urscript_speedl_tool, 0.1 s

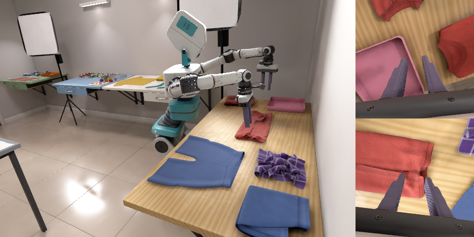R 342 501 1081, 11 99 -6, -47 0 -88, 43. L 593 441 1520, 0 100 0, -77 0 63, 32. Base. Camera 1369, -3 38 92, 100 8 0

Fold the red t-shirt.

speedl(in_tool([-0.008, -0.063, -0.022, -0.01, 0.06, -0.01]), a=5) # right
rq_move(169) # right
speedl(in_tool([0.036, -0.031, 0.014, 0.05, 0.05, -0.63]), a=5) # left
rq_move(191) # left
set_base([0.000, 0.000, 0.00])
